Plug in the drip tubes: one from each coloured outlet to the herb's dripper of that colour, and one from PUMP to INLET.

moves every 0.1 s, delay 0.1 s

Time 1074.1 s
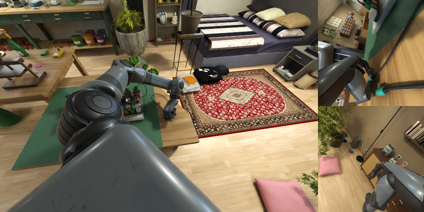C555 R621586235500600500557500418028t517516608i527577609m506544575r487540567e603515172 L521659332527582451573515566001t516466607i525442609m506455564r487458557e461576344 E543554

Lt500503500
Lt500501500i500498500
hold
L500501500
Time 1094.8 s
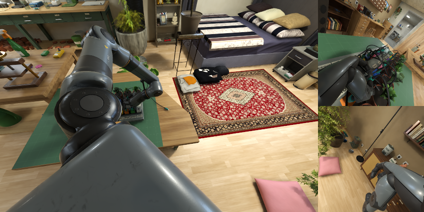C555 R621586235500600500557500418028t517516608i527577609m506544575r487540567e603515172 L447642364426541553546474585000t516463607i525443610m506455564r486457557e450549347 E543554

L503507500
L502507501
L501508501
hold
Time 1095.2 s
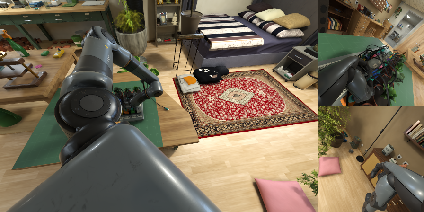C555 R621586235500600500557500418028t517516608i527577609m506544575r487540567e603515172 L447642364426541553546474585000t516463607i525443610m506455564r486457557e450549347 E543554

hold
L501507501498499500500t505481489i499520486
L502508501496499498500t505479488i498521485
L502509501496500497500
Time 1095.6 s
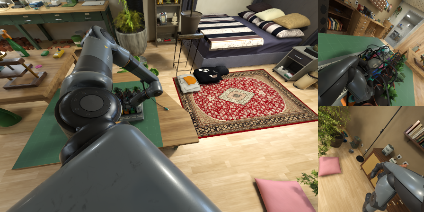C555 R621586235500600500557500418028t517516608i527577609m506544575r487540567e603515173 L447642364427544552545474585000t516463607i525443610m506455564r486457557e449549347 E543554

L501511500497500497500i498521484
L501512500
L501514500
L501515500
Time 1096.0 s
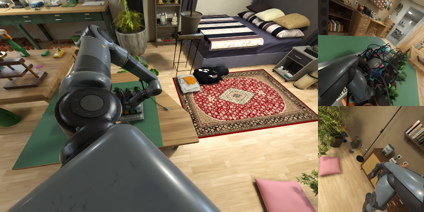C555 R621586236500600500557501418028t517516608i527577609m506544575r487540567e603515173 L447644364428547551545474586000t517464607i525443610m506455564r486457557e448549347 E543554

L501515500
hold
hold
hold
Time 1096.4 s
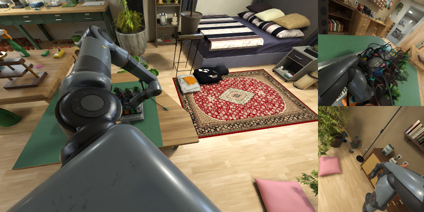C555 R621587236500600500557501418028t517516608i527577609m506544575r487540567e603515173 L447644364429548552545474586000t518464607i525443610m506455564r486457557e448549347 E543554

hold
hold
L500502503500500500500
hold
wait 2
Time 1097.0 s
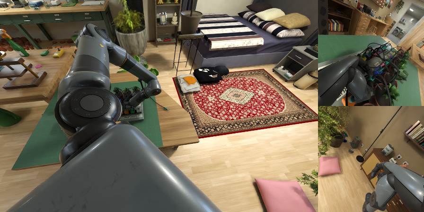C555 R621586235500600500557500418028t517516608i527577609m506544575r487540567e604515172 L447644363430549552544473585000t516463607i525443610m506455564r486457557e447548345 E543554

L500500501500500500500
hold
hold
hold
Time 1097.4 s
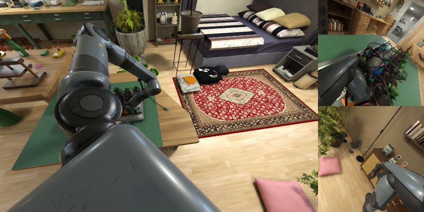C555 R621586235500600500557500418028t517516608i527577609m506544575r487540567e604515172 L447644363431550552544472585000t515463607i525443610m506455564r486457557e446547345 E543554

L500500500500500500500
hold
hold
hold
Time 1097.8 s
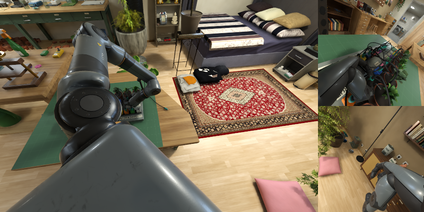C555 R621586235500600500557500418028t517516608i527577609m506544575r487540567e603515172 L447644363432550553544471585000t514463607i525443610m506455564r486457557e445547345 E543554

hold
L501503500499499502500t506481488i498520485
L502510499498499505500t504490494i499511491m500501504r500502504
L502514498498499505500t503502499i500499497m500501509r500503507
L502513499498499503500t502507501i501494499m500499508r500501506
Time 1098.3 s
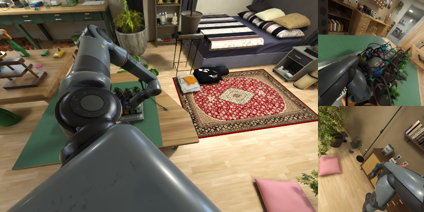C555 R621586235500600500557501418028t517516608i527577609m506544575r487540567e603515173 L447645364429548552545474586000t518466607i525443609m506457568r487459560e448549347 E543554

L501510501t499506500i501493499m500500504r500501504
Lt497506501i501493501m500500504r500500504
R500500502 Lt496504500m500500504r500500504
Lt496503500m500499505r500500505
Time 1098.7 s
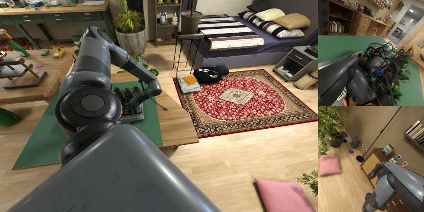C555 R621586235500600500557500418028t517516608i527577609m506544575r487540567e603515172 L448646363430550550544475586008t520471608i525437608m506456575r487460566e447549346 E543554

L501507501m500500503
Lt498496498i500503499m500500498r500500499
L501506501t499491496i499508497r500500497
L502504501t500486495i499512495m500501497r500500497
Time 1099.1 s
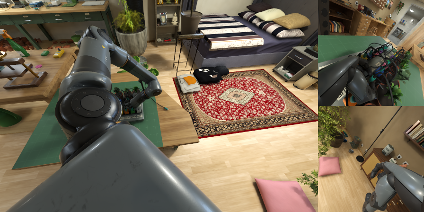C555 R621586235500600500557500418028t517516608i527577609m506544575r487540567e603515172 L448645363430550550544474586004t520468606i525439607m506456575r487460566e447549346 E543554

L504502499m500500497r500500497
R500500503 L506498497t499493498i500505498m500500497r500500497
L509493495t498497499i500502500m500500497r500500497
L514486493t498501500i500498502m500500497r500500497
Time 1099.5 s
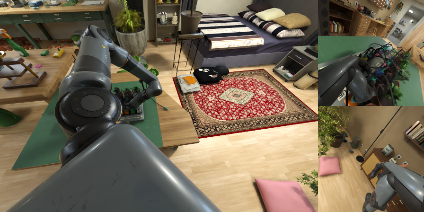C555 R621586235500600500557500418028t517516608i527577609m506544575r487540567e604515171 L449644361429549551544475586000t519465607i525443606m506456571r487460563e448548345 E543554

L518480490m500500497
L521474487t498502501i500498502m500500499r500499500
L520471486m500500502r500499502
L518472487t499502500i500498501m500500506r500500506
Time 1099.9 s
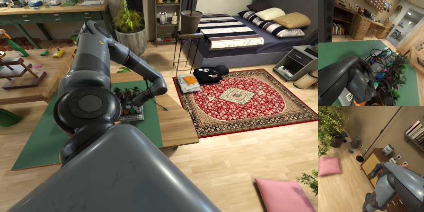C555 R621586235500600500557500418028t517516608i527577609m506544575r487540567e603515172 L456633357428548551545476586001t517466607i525441609m506457569r487460562e447544345 E543554

L517475489t500504500i500496500r500500505
L515479491
L511485493i500497500
L505493496
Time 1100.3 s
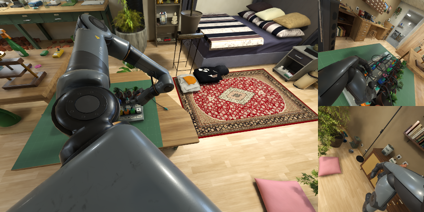C555 R621586235500600500557500418028t517516608i527577609m506544575r487540567e603515172 L463624353428548551545476586006t517470607i525437609m506456574r487460566e448541345 E543554

hold
hold
L504501501498499496500t500502500i500499500
L509502501495499492500
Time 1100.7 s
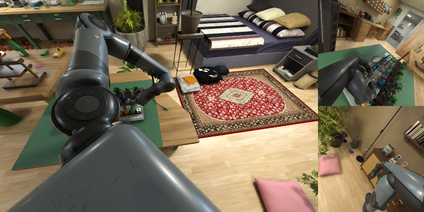C555 R621586235500600500557500418028t517516608i527577609m506544575r487540567e603515172 L464624352429550550544476587008t517470607i525436609m506456574r487460567e448541345 E543554

L514501502492499489500i500499500
L516502502490499486500
L517502502490499485500
L517502502490499485500
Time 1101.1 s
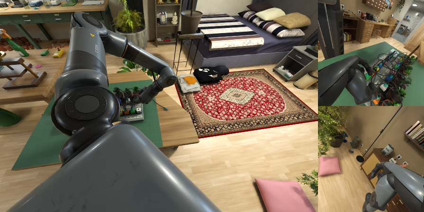C555 R621586235500600500557500418028t517516608i527577609m506544575r487540567e603515172 L471625353440569540538480590009t517472607i526436609m506456574r487460567e445540344 E543554

L517503502490499485500
L517503502490500485500
L517503502490500485500
L517504502490499485500
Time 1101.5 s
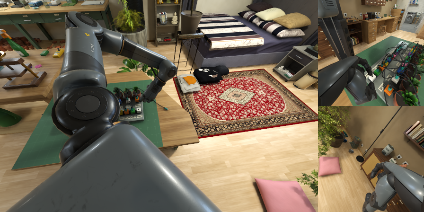C555 R621586235500600500557500418028t517516608i527577609m506544575r487540567e603515172 L479627353457586528533487593009t517472607i526436609m506456574r487460567e442540343 E543554

L517505503490499485500e498499499
L517505503490499485500
L517505502490499485500
L516506502490499485500
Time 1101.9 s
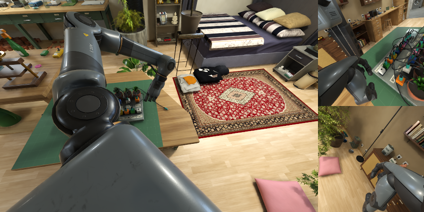C555 R621586235500600500557500418028t517516608i527577609m506544575r487540567e603515172 L488629353477596512529495595009t517472607i526436609m506456574r487460567e441540343 E543554

L516507502491499484500
L516508502491499484500
L516509502490499485500
L517509502490499485500
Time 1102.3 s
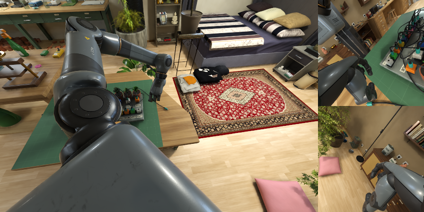C555 R621586235500600500557500418028t517516608i527577609m506544575r487540567e603515172 L495632354497600499527501596009t517472607i526436609m506456574r487460567e441542343 E543554

L517509503491499484500
L517509503491500484500
L516510502491499484500
L516511502491499485500
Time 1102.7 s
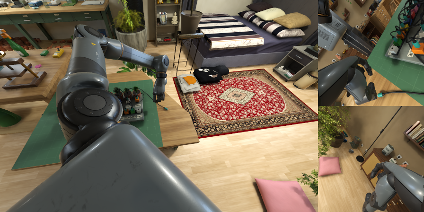C555 R621586235500600500557500418028t517516608i527577609m506544575r487540567e603515172 L504637354523596483527511596009t517472607i526436609m506456574r487460567e443549344 E543554

L516511502491499485500
L516511502491499485500
L513510501492499487500
L510507501494500490500
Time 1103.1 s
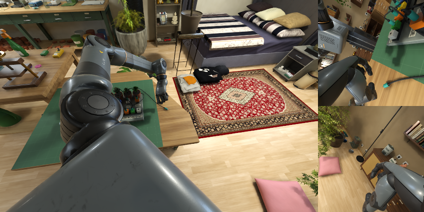C555 R621586235500600500557500418028t517516608i527577609m506544575r487540567e603515172 L512641355543586471529518594009t517472607i526436609m506456574r487460567e446557345 E543554

L506504501497500494500
L502501500
hold
hold
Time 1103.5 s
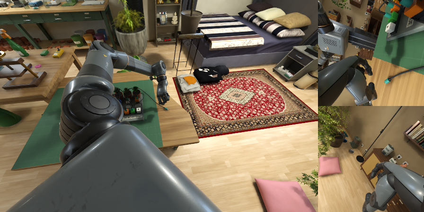C555 R621586235500600500557500418028t517516608i527577609m506544575r487540567e603515172 L513642355547582468530519594009t517472607i526436609m506456574r487460567e447559345 E543554

hold
hold
L501499500
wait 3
L502509493500502500500
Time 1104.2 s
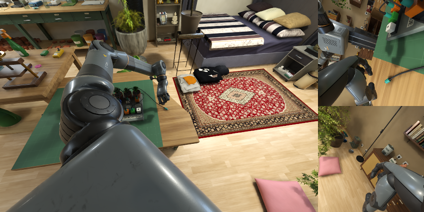C555 R621586235500600500557500418028t517516608i527577609m506544575r487540567e603515172 L514642355547582468530519594009t517472607i526436609m506456574r487460567e447559345 E543554

L504519487500504500500e508505501
L503527490
L502529497
L500527499
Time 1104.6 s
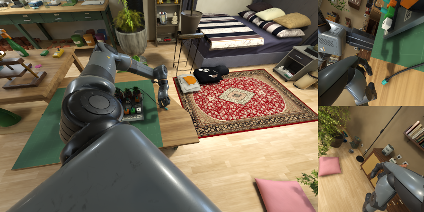C555 R621586235500600500557500418028t517516608i527577609m506544575r487540567e603515172 L515650351546582467533519592009t517472607i526436609m506456574r487460567e451564346 E543554

L499521500
L499514500
L500509500
L500505500
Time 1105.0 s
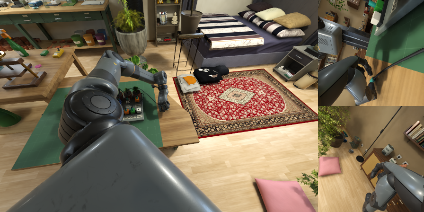C555 R621586235500600500557500418028t517516608i527577609m506544575r487540567e603515172 L515659351546582466533519592009t517472607i526436609m506456574r487460567e454569345 E543554

hold
hold
L498501508t501501501
L496501514
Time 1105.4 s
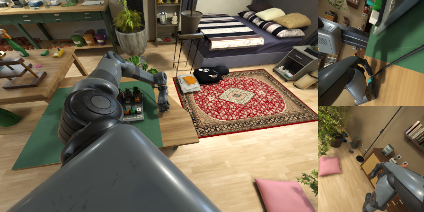C555 R621586235500600500557500418028t517516608i527577609m506544575r487540567e603515172 L515659352546582467533519592009t516471607i526436609m506456574r487460567e454569345 E543554

L496501511t501502502
hold
L499501501
Lt502503502
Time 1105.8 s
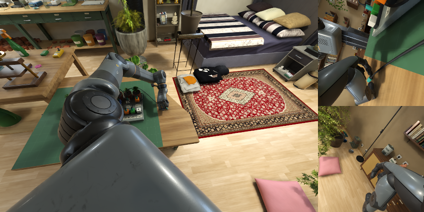C555 R621586235500600500557500418028t517516608i527577609m506544575r487540567e603515172 L514659355546582467533519592008t516471607i526435609m506456574r487460567e455570345 E543554

hold
L500501501t502500501i500503500
L501501501t501497500i500505500
L502501501t501497500
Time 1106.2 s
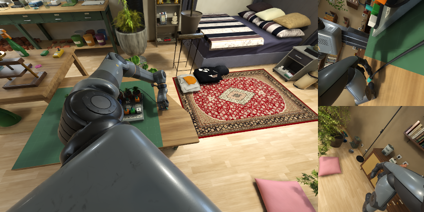C555 R621586235500600500557500418028t517516608i527577609m506544575r487540567e603515172 L514659355546582467533519593007t517470607i525437609m506456574r487460567e455570345 E543554

L502501500i499505500
Lt500498500i499505500
Lt500498500i500505500
Lt500500501i500502500
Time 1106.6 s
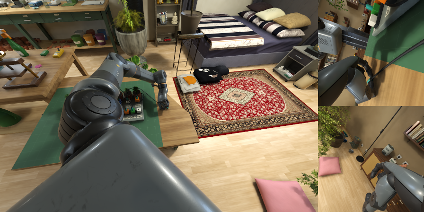C555 R621586235500600500557500418028t517516608i527577609m506544575r487540567e603515172 L514659355546582467533519592001t517467607i525443609m506456574r487460567e456570345 E543554

L500500500t501496498i500504498m500500499r500500499
Lt502489495i499510494m500500497r500500497
Lt503485492i499514491
Lt502486493m500500497r500500497
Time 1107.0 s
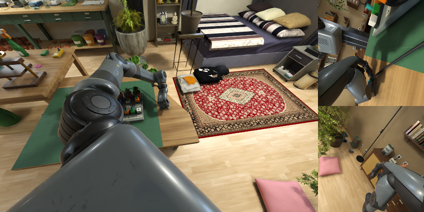C555 R621586235500600500557500418028t517516608i527577609m506544575r487540567e603515172 L514659355546582467533519592000t517466607i525443609m506456572r487460565e456570345 E543554

Lt502487494i499514492m500500498r500500498
Lt501495498i499506497m500500499r500500499
Lt501501500i500499500m500500502r500500502
Lt501504501i500496501m500500502r500500502
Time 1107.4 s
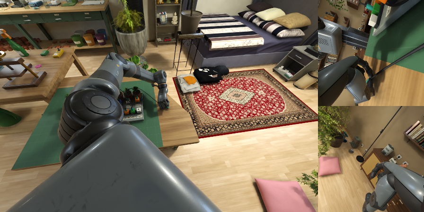C555 R621586235500600500557500418028t517516608i527577609m506544575r487540567e603515172 L514659355546582467533519592000t516464606i525446608m506456570r487460562e456570345 E543554

Lt501504501i500495501
L500500500t501504501i501496501
Lt500505500i500494500
Lt500504500i501492500m500500501r500500501
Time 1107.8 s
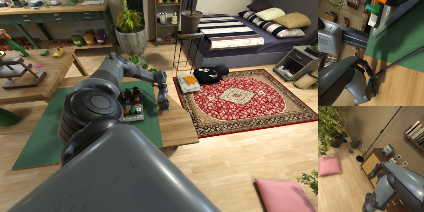C555 R621586235500600500557500418028t517516608i527577609m506544575r487540567e603515172 L514659355546582467533519592003t517468607i525441609m506456572r487460564e456570345 E543554

Lm500500502r500500502
Lt500501501i500498500m500500502
hold
Lt501501501m500500501
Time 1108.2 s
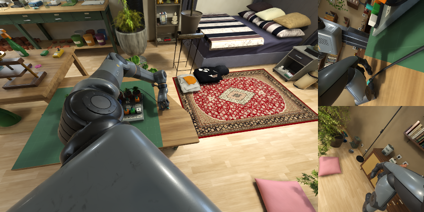C555 R621586235500600500557500418028t517516608i527577609m506544575r487540567e603515172 L514659355546582467533519592009t517471607i526434609m506456574r487460566e456570345 E543554

L501501500t501502501
L502501500
L503501499
hold
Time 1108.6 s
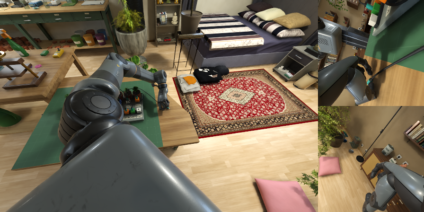C555 R621586235500600500557500418028t517516608i527577609m506544575r487540567e603515172 L515659355546582467533519593009t518471607i526435609m506456575r487460566e456570345 E543554

hold
L501502499t500502501
hold
Lt500501501i500501500
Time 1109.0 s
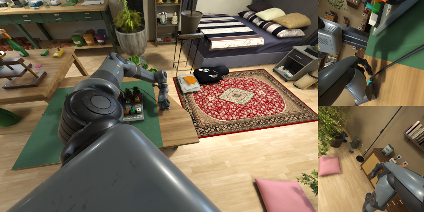C555 R621586235500600500557500418028t517516608i527577609m506544575r487540567e604515172 L515659355546582467533519593009t518471607i526435609m506456575r487460566e456570345 E543554

Lt500497501i500505500
hold
Lt500497500i500505500
Lt500498500i499505500
Li499505500
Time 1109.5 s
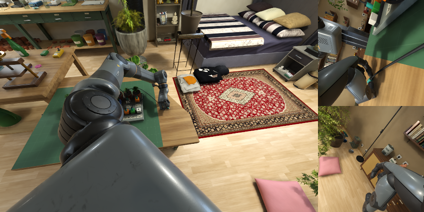C555 R621586235500600500557500418028t517516608i527577609m506544575r487540567e603515172 L515659355546582467533519593003t517468607i525441609m506456575r487460566e456570345 E543554

Lt500498500i499505500
Lt500499500i500502500
Lt501497498i500503498m500500499
Lm500500498r500500499
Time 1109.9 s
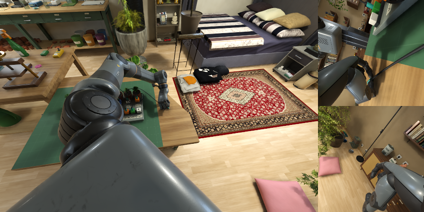C555 R621586235500600500557500418028t517516608i527577609m506544575r487540567e603515172 L515659355546582467533519592001t517467608i525444609m506456575r487460566e456570345 E543554

Lt501496498i500504498m500500497r500500498
Lt501496499i500505498r500500497
Lt501495499i500506498m500500498
Lm500500498r500500498
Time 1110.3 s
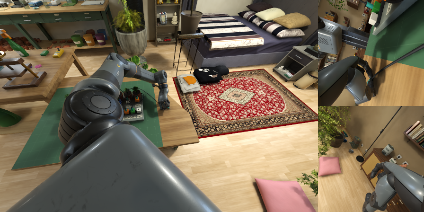C555 R621586235500600500557500418028t517516608i527577609m506544575r487540567e603515172 L515659355546582467533519592000t517467607i525444609m506456571r487460563e456571345 E543554

Lt501494498i500507497m500500498
L500500500t501493497i499508496m500500498r500499498
hold
Lt501491497i499509495m500500499
hold
